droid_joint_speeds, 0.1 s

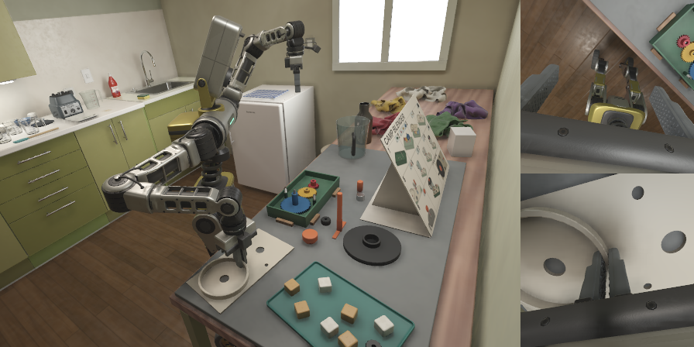R joints 94 123 -103 125 -97 83 -139, 192 -491 972, 0 0 -100, 63 78 0, 6. L joints 151 30 -118 90 -40 99 -129, 376 145 1311, 0 0 -100, 0 -100 0, 110. Torso joints 478. Base. Camera 383 -1108 1589, -15 87 -47, 99 10 -12

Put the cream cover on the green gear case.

[0.11, -0.03, 0.27, 0.14, 0.16, 0.34, 0.54, 1.00, 0.00, -0.01, 0.00, -0.02, 0.01, 0.02, -0.01, 0.00, -0.006, 0.000, 0.000, 0.00]
